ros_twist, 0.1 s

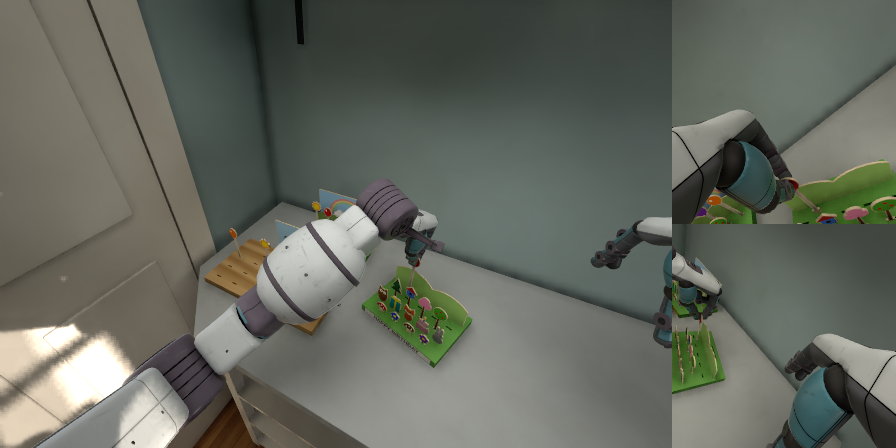R 546 -391 323, 0 0 -100, 100 0 0, 119, tips 21 -14 152, 30 130 154, 6 130 155. L 747 -108 174, 11 -6 -99, -86 49 -12, 0, tips 21 -49 153, 25 -67 155, 9 -56 79. Base. Head 7 37. Camera 187 11 685, 79 10 -61, 13 -99 0

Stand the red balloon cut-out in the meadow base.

right_twist: {linear: {x: 0.000, y: 0.000, z: 0.000}, angular: {x: 0.00, y: 0.00, z: 0.00}}
right_gripper: {position: 0.119}
right_thumb: {thumb_x: 0.000, thumb_y: 0.000, thumb_z: 0.000}
right_index: {index_x: 0.000, index_y: 0.000, index_z: 0.000}
right_middle: {middle_x: 0.000, middle_y: 0.000, middle_z: 0.000}
left_twist: {linear: {x: -0.002, y: 0.008, z: -0.071}, angular: {x: 0.00, y: 0.00, z: 0.00}}
left_gripper: {position: 0.000}
left_thumb: {thumb_x: 0.000, thumb_y: 0.000, thumb_z: 0.000}
left_index: {index_x: 0.000, index_y: 0.000, index_z: 0.000}
left_middle: {middle_x: 0.000, middle_y: 0.000, middle_z: 0.000}
cmd_vel: {linear: {x: 0.000, y: 0.000}, angular: {z: 0.00}}
head: {pan: 0.00, tilt: 0.00}
